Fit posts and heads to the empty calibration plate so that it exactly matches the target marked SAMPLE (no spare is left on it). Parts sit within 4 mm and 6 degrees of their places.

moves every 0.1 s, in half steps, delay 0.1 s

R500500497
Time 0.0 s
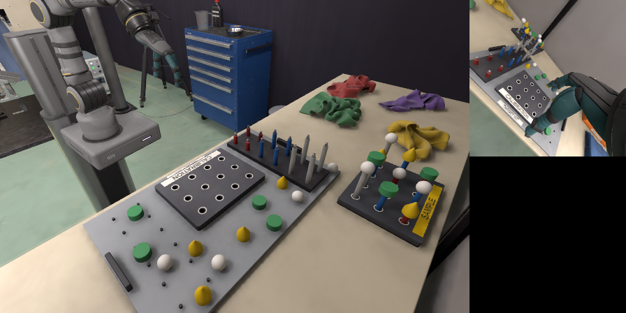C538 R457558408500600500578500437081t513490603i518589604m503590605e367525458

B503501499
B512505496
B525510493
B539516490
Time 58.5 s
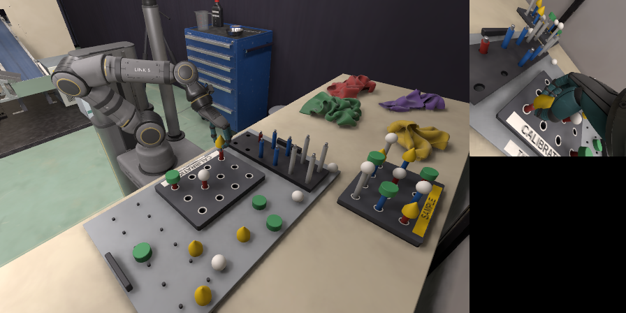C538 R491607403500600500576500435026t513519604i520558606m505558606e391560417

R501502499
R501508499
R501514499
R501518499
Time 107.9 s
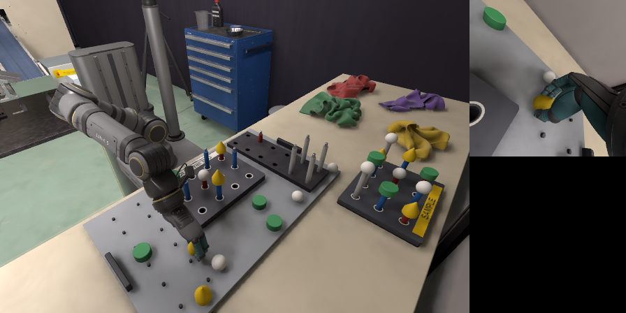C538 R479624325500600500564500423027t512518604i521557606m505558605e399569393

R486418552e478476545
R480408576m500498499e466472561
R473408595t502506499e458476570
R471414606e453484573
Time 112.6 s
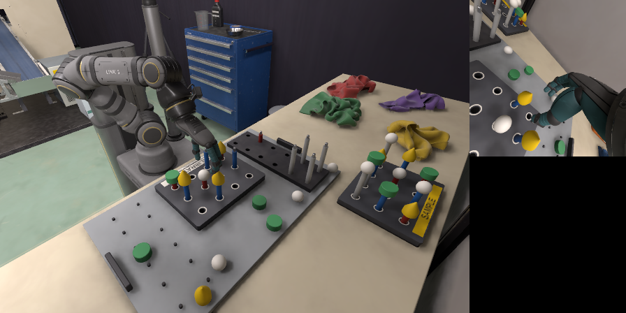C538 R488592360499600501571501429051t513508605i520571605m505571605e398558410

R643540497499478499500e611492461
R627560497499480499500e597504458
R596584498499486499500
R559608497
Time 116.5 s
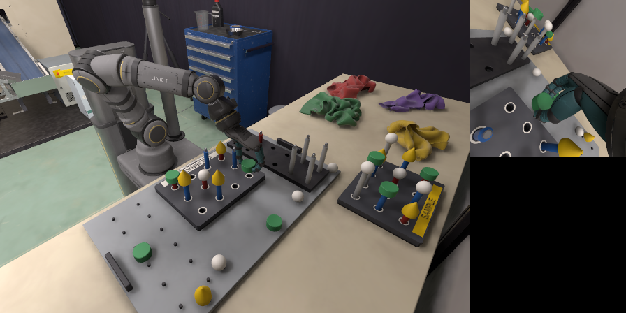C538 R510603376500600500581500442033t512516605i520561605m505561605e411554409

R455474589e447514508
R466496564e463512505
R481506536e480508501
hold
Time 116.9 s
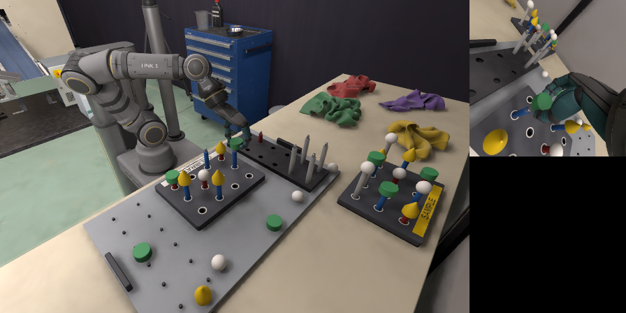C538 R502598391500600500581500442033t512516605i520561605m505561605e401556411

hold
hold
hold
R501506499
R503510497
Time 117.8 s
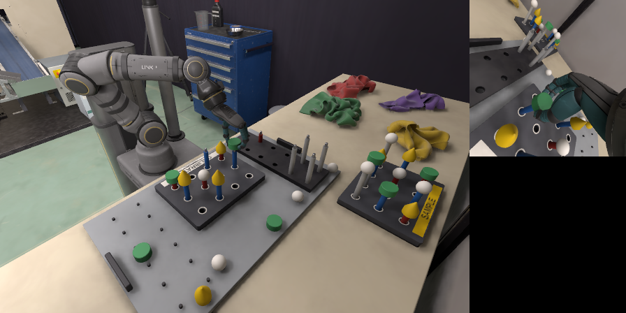C538 R502601393500600500581500442033t512516605i520561605m505561605e400557411

R500520497
R500520497
hold
hold
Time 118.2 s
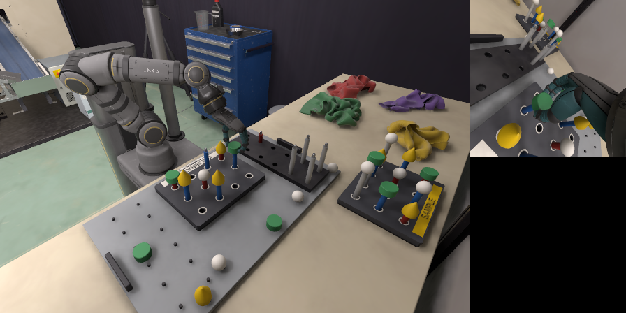C538 R501604393500600500581500442033t512516605i520561605m505561605e400557411

R500502500
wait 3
Rt501503500i500499500m500498500
Rt501500500i500499500m500499500
Rt500499500i500501500m500501500
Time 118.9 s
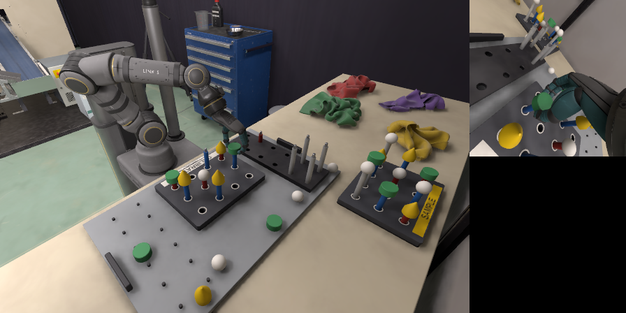C538 R501605393500600500581500442033t512516605i520561605m505561605e400556412

Rt500498500i500502500m500502500
Rt500498500i500503500m500503500
Rt500497500i500503500m500503500
Rt500496500i500505500m500505500
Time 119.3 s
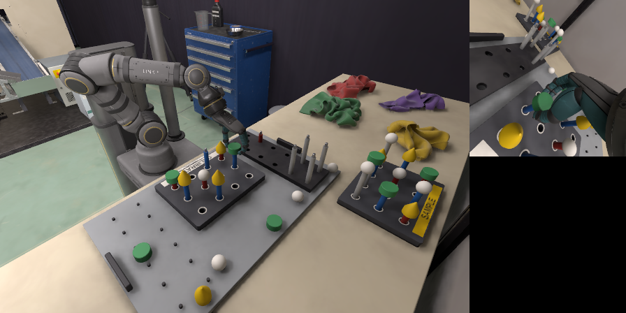C538 R501605393500600500581500442037t513514605i520563605m505563605e400557412

hold
hold
hold
R501488499
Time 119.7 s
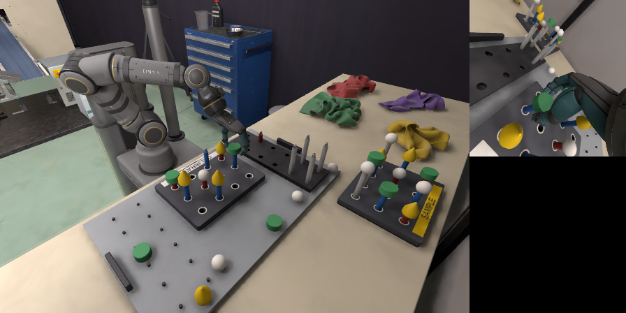C538 R501605393500600500581500442045t513510605i520568605m505568605e400557412

R501466499
R510446492e511498494
R525438482500498500500
R551456465
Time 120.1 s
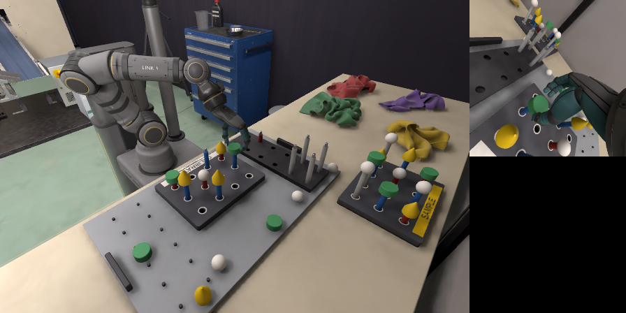C538 R502600393500600500581500442046t513510605i520568605m505568605e401556412

R579488445500494500500
R601522433500494500500e607468510
R607542427500494500500e617474511
R605550425499494499500t500501500e616488500
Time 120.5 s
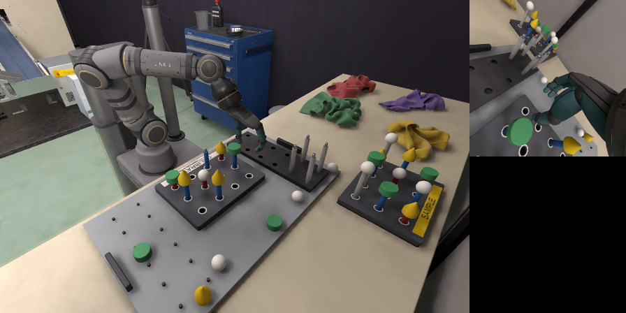C538 R514598384499600501583502444046t513510605i520568605m505568605e412553412

R598548427497494497500e603510467
R597550429e590534430
R600556429497494497500
R601568430
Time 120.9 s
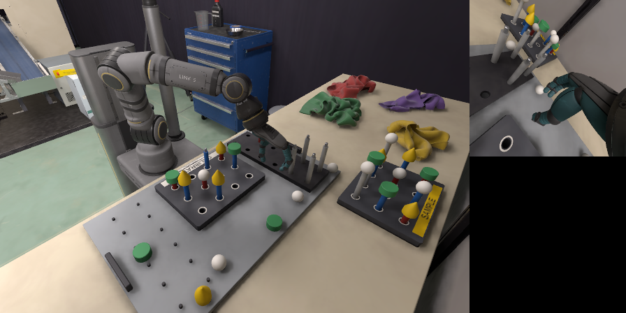C538 R529605373499600501584501446045t513511605i520568605m505568605e429553407

R589568440499494499500
R570562455
R542542471
R522524485
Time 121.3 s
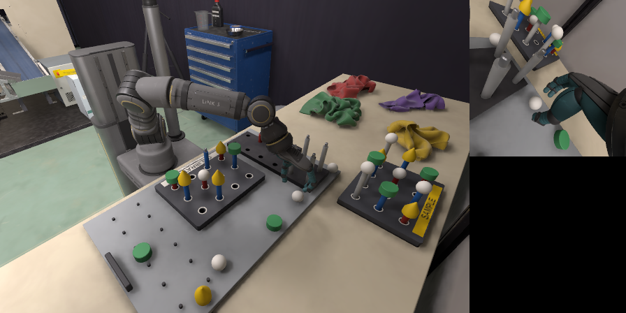C538 R542615364499600501586501449045t513511605i520568605m505568605e441563394

hold
hold
hold
hold
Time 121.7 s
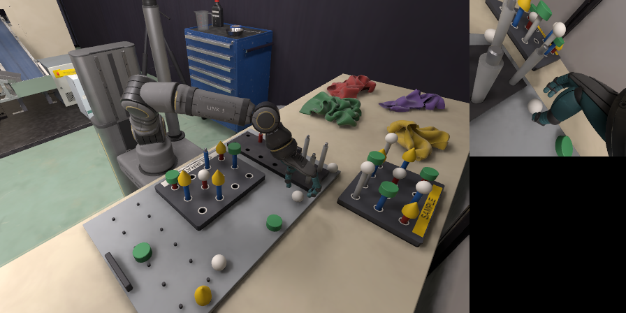C538 R544617362500600500586500449045t513511605i520568605m505568605e444565393

hold
hold
R497500500
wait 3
R500510500
R501522499t500502500i500498500m500498500
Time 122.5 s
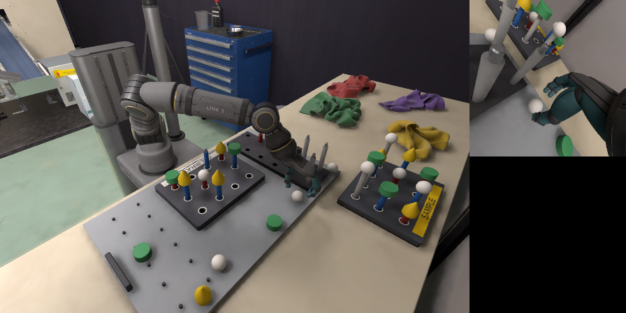C538 R544617363500600500586500449045t513511605i520568605m505568605e444565393

R501532499t500504500
R500534497t500502500i500498500m500498500
R499528499t500505500i500495500m500495500
R499520499i500495500m500495500
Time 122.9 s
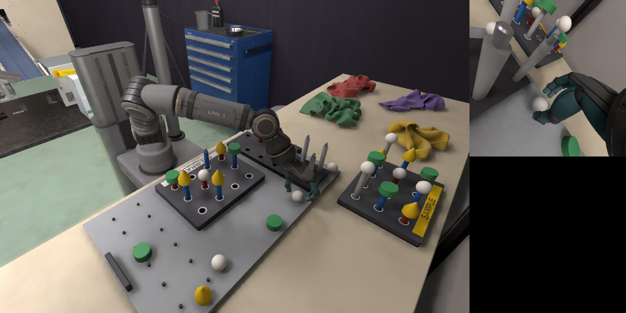C538 R544622362500600500586500449040t513513605i520566605m505566605e444566392

Rt500505500i500495500m500495500
Rt500505500i500495500m500495500
Rt500504500i500495500m500495500
Rt500505500i500495500m500495500
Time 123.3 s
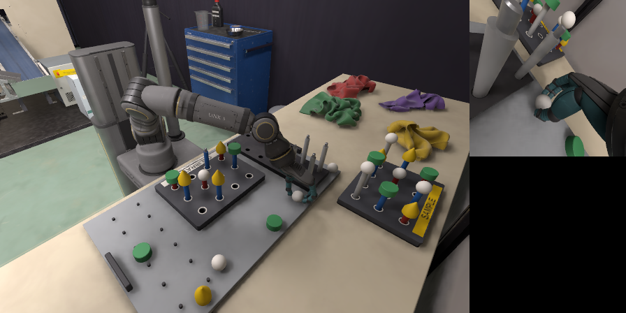C538 R544624362500600500586500449028t513519605i520560605m505560605e444566392

Rt500502500i500499500m500499500
Rt500507498i500498499m500498499
hold
Rt500508498i499496499m500496498
Rm500495499
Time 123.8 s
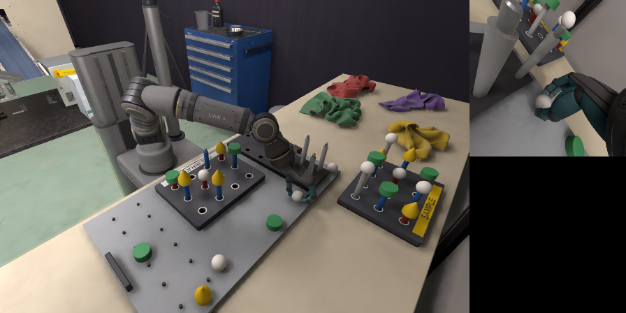C538 R544624362500600500586500449026t513520604i520559605m505559605e444566392

hold
hold
R499482499
R496460502
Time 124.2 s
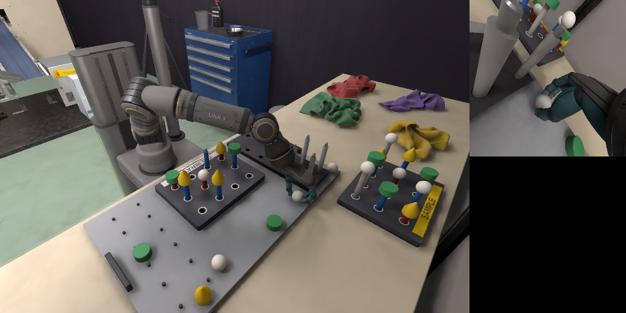C538 R544624362500600500586500449026t513520604i520558605m506558606e444566392

R475434510500502500500
R451416521500504500500
R421414534500506500500
R397420545500508500500
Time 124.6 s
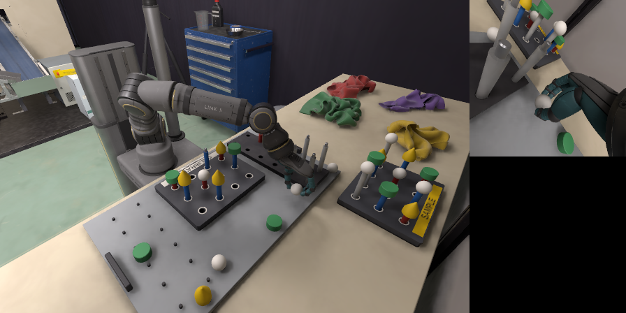C538 R541616364500600500586500448026t513520604i520558605m506558606e441563394

R385434550500508500500
R381450554500508503500e397452584
R380460555502510504500e390474565
R377460556502510504500
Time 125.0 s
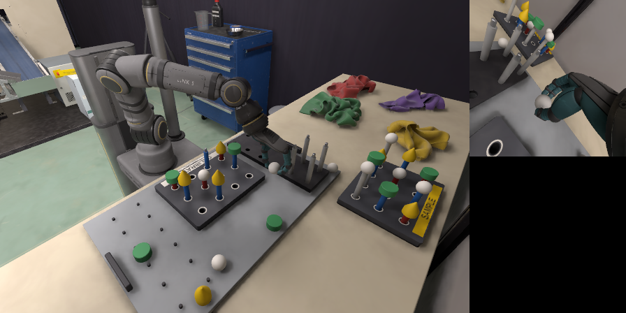C538 R525604371501600499583498445026t513520604i520558605m506558606e426553407

R371454556503510503500
R368450556500510503500
R368450556499510501500e370546506
R368454556499510501500e377556507
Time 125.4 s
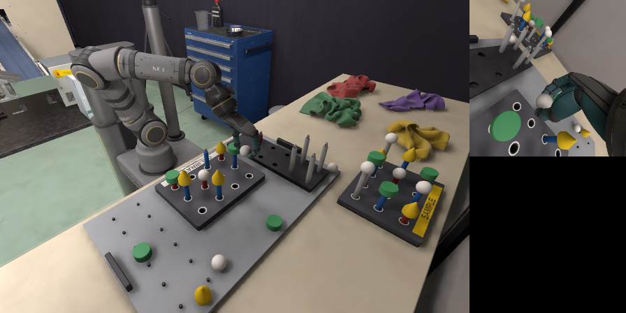C538 R506597381500600500580500441025t512520604i520558605m506558606e407554412

R374472553500510500500e387562508
R386494548501510501500e402562513
R415520534t501507499e426550514
R449538521e451536509
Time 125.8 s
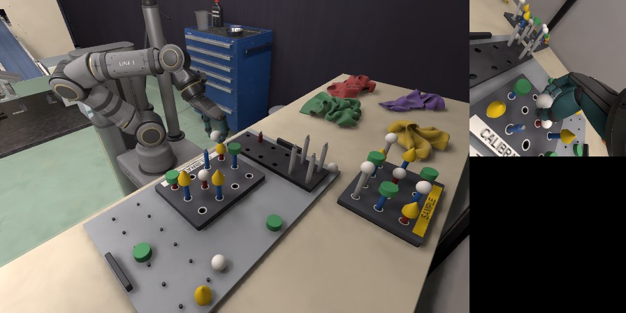C538 R487592390501600499577499436025t512520604i520558605m506558606e388563414

R475536510e475520504
R492524503
hold
hold
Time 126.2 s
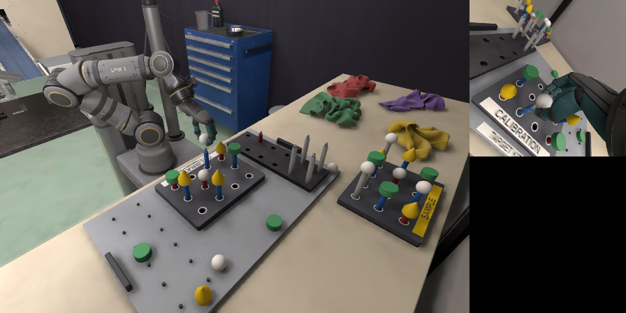C538 R480597393500600500576500435025t513520605i520558605m506558606e382567415

hold
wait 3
R503500497
hold
hold
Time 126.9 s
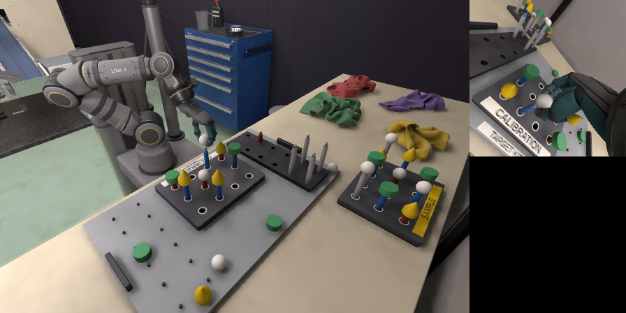C538 R480598393500600500576500435025t513520605i520558605m506558606e382567415

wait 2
R499508499
R499518499
R499524499
R500524500
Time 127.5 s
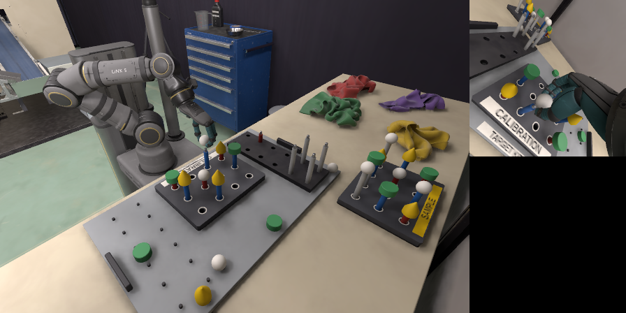C538 R480599393500600500576500435025t513520605i520558605m506558606e382568415

R500522500
R501520499
R501520499
R501520499
